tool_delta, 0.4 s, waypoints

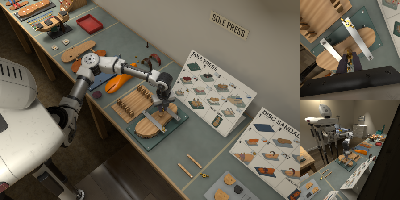R 54 1077 735, -1 100 0, 94 1 34, 17. Base. Camera 2043, -1 80 59, 100 1 0

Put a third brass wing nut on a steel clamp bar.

R439567508499500500483 B500500500
